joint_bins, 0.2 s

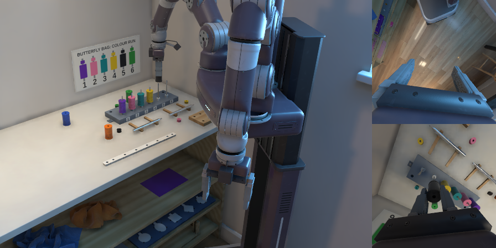R joints 72 48 23 74 0 35 -61, 202 -630 972, 0 0 -100, 20 98 0, 32. L joints 60 10 33 126 0 12 -1, 182 402 1039, 0 -1 -100, -87 50 0, 94. Torso joints 849. Base. Camera 471 1184 1704, -19 -85 -48, -98 20 4

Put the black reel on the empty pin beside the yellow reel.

128 129 128 127 128 127 128 65 128 128 128 128 128 128 128 255 128 128 128 128
